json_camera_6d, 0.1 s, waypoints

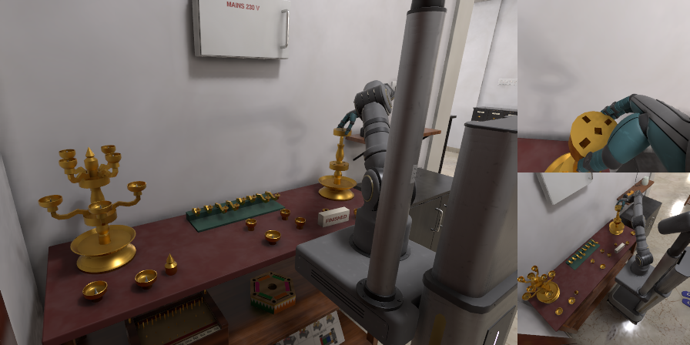R 357 -178 1266, -47 83 29, -9 -37 92, 68, tips 12 1 105, 20 82 107, 4 80 105. Base. Camera 523, 1 -95 -32
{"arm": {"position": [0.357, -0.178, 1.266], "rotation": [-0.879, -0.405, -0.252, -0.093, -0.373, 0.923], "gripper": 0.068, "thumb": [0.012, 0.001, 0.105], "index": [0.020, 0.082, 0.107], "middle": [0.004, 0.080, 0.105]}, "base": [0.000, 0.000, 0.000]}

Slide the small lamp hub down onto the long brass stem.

{"arm": {"position": [0.357, -0.161, 1.272], "rotation": [-0.895, -0.386, -0.223, -0.081, -0.352, 0.933], "gripper": 0.053, "thumb": [0.015, 0.043, 0.098], "index": [0.018, 0.063, 0.109], "middle": [0.005, 0.057, 0.102]}, "base": [0.000, 0.000, -0.001]}
